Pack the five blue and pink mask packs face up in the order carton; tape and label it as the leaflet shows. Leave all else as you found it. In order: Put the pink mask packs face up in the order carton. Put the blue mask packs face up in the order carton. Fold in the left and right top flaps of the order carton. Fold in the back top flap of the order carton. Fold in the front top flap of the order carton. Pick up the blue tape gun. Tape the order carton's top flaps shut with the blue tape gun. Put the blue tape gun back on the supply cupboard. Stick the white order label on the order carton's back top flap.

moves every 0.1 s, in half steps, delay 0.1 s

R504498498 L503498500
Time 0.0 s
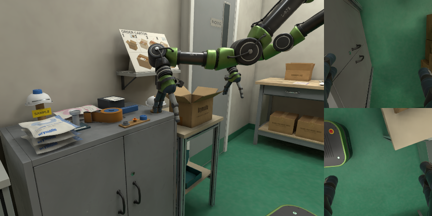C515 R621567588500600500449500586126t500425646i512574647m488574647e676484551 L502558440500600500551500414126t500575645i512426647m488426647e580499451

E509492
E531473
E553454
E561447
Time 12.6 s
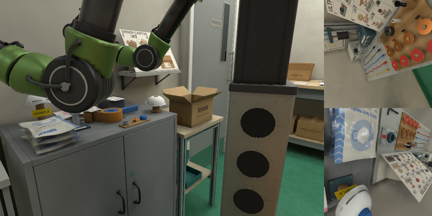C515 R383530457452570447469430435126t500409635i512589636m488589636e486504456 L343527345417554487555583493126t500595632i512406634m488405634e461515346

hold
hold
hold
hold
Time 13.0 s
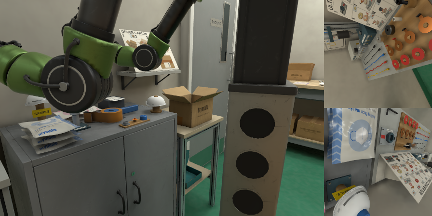C515 R383530457452570447470430435126t500409635i512589636m488589636e485504455 L343527345417554487555583493126t500595632i512406634m488405634e460515345

hold
R505500513507486501500 L510510531510494497500
R510502531513470502500 L523520569522486495500
R515504549521456505500 L535532613536476492500
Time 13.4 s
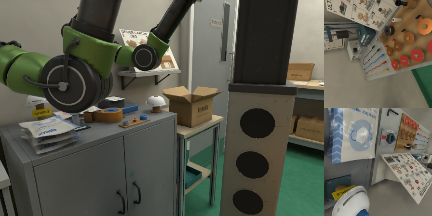C515 R382530457454571447472431433126t500409635i512589636m488589636e484504455 L344528346417555487556583496126t500595632i512406634m488405634e460515345

R517508561526446507500 L544540639545470490500
R518512568532440508500 L552544654550468483500
R517516570534436509500 L557546655551466477500
R516522573537436510500 L564544654553466472500
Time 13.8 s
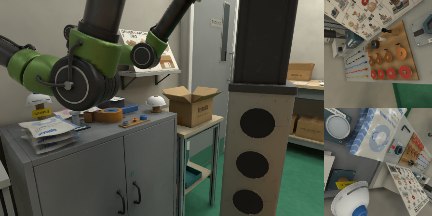C515 R385532467468577445497442419126t500409635i512589636m488589636e483502458 L351535368424563488559576526126t500595632i512406634m488405634e462515349

R514528574540436511500 L567540652552464466500
R513536577542436512500 L573536651551466459500
R513542579543438513500 L580532650550468453500
R514550581545438512500 L587528646543472448500
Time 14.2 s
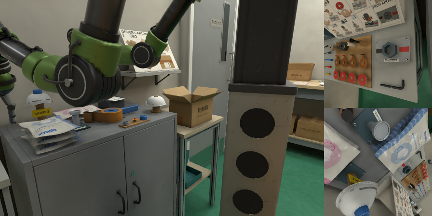C515 R387537479482587454531461413126t500409635i512589636m488589636e482502461 L362542393440579494563553557126t500595632i512406634m488405634e461514354

R514552583545440512500 L592524644533476442500
R512550578544444511500 L597518641524484438500
R511548571541450510500 L598514634514490436500
R509542561536458508500 L586508611509496443500
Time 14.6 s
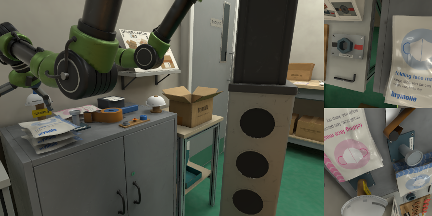C515 R389546493489595472561484422126t500409635i512589636m488589636e485503462 L378547417468595502566520572126t500595632i512406634m488405634e458512360

R507532548529466507500 L567504584505500454500
R505520531 L542502550
R503508514510490502500
R504502503 L508498507502500495500
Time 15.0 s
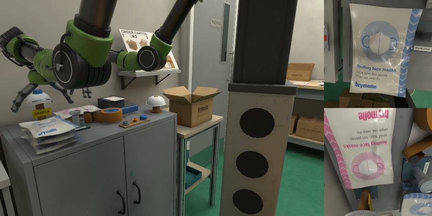C515 R390551501490598484575497433126t500409635i512589636m488589636e488505463 L389548430491600504568503573126t500595632i512406634m488405634e453508367

hold
R503498496501500502500
R502498499
hold
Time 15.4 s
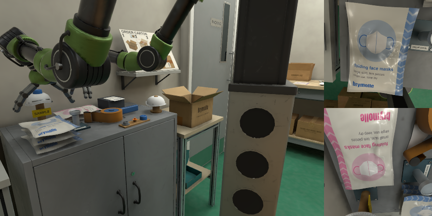C515 R390552501490598486575498434126t500409635i512589636m488589636e489505463 L389548431493600505568502573126t500595632i512406634m488405634e452508368

hold
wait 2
R503498496 L502500495
hold
hold
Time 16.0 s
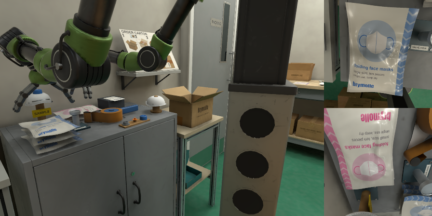C515 R390552501490598486575498434126t500409635i512589636m488589636e489505463 L389548431493600505568502573126t500595632i512406634m488405634e452508367

R501498497
L502498499
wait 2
R489516513t500502501i500499501m500499501 L500524504500498500500
R477536526500502500500i500501500m500501500 L499552507503498501500
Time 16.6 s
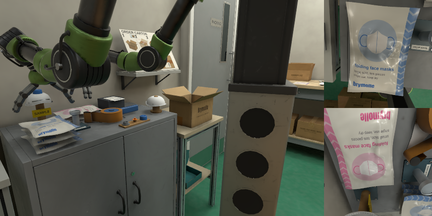C515 R390552501490598486575498434126t500409635i512589636m488589636e489505463 L389548430493600505568502573126t500595632i512406634m488405634e452508367

R473564530t500505503i500498501m500498501 L499584507
R476584527t500500501i500499500m500499500 L500604504
R486598516500502500500t500504502i500496502m500496502 L501612502500498500500
R495598507t500499499i500500501m500500501 L502612499
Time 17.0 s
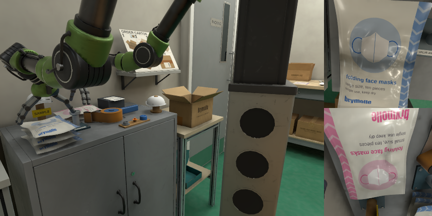C515 R386562506490598485575498433126t500411637i512588637m488588637e484502466 L389562432493600505568501574126t500595632i512406634m488405634e453508367

R500586500 L504594498
R504568498t500498499i500501500m500501500 L504574498
R504546498 L504550498
R504530498t500503502i500496503m500496503 L504534498t500496503i500503502m500503502
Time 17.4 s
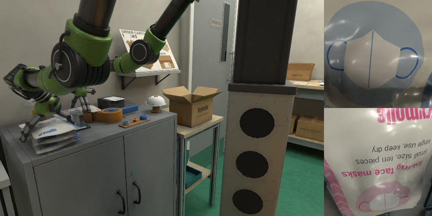C515 R385576506490598485574497433126t500411637i512588638m488588638e481499467 L389577432493600505567501574126t500595632i512406634m488405634e452508368

Rt500502501i500496502m500496502 Li500504502m500504502
R501504497t500507504i500492504m500492504 L502506499t500494504
R501496497t500503503i500494504m500494504 L502496499t500495504i500503502m500503502
R502492499t500506505i500496503m500496503 L502492499i500505504m500506504
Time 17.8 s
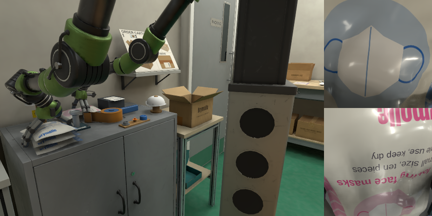C515 R385579506490598486574498433126t500415639i512583641m488582641e480498468 L389580432493600505567501574126t500590636i512409636m488409636e452507368

R504490498t500503502i500497502m500497502 L502490499t500497503i500505504
R504490498t500507504i500495503m500495503 L502490499t500495503i500509506m500509506
Rt500508504i500494503m500495503 L502490499t500494504i500506504m500505504
R502494499t500510503i500491503m500492503 L502492499t500490506i500510506m500508505
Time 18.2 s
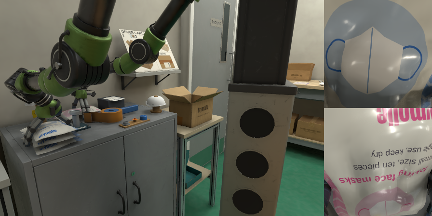C515 R385578506490598486574498433126t500420643i512579644m488578644e480498468 L389579432493600505567501574126t500586639i512415640m488415640e452507368

R502494499t500505502i500496502m500496502 L502492499t500495503i500506503
Rt500513505i500489504m500489504 Lt500495503i500506503m500506503
Rt500524506i500480506m500480505 L504494498t500495503i500505503m500505503
Rt500526505i500478505m500478505 Lm500505503
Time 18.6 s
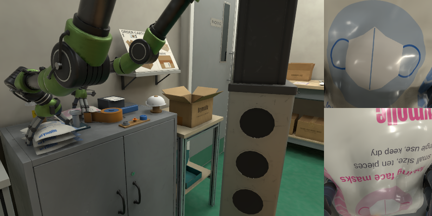C515 R385578506490598486574498433124t500430647i512572647m488571647e480498468 L389578432493600505567501574126t500580643i512421644m488420643e452507368

Rt500521503 Lt500494502i500505503m500505503
R505498497t500516501i500488501m500489501 L502496499t500493501i500507502m500506502
Rt500513500i500490501m500492500 Lt500498501i500507502m500507502
Rt500512499i500491500m500492499 Lt500502500i500506501
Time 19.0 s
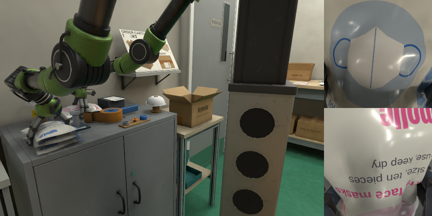C515 R385577506489598486574499433090t500448650i512556650m488554651e480498468 L389578432493600505567501574126t500574645i512425646m488424645e452508368

Rt500511499i500491500m500493500 Lm500505501
Rt500509498i500491499m500493499 Lt500488504i500507503m500508503
Rt500503498i500495498m500497498 Lt500477506i500513504m500514504
Rt500499498i500498498m500499498 Lt500470506i500520505m500520505
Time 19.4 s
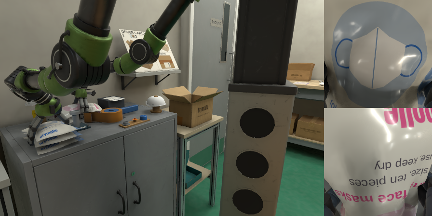C515 R385577506490598486574498433078t500455648i512551650m488549650e480498468 L389578432493600505567501574126t500574646i512429647m488429647e452508368

Rt500497499i500500499m500501499 Lt500476504
Rt500494499i500504499m500504499 Lt500481501i500515502m500515502
Rt500490499i500506499m500507499 Lt500484500i500512501m500512501
Rt500491499i500506499m500507499 Lt500486499i500510500m500511500
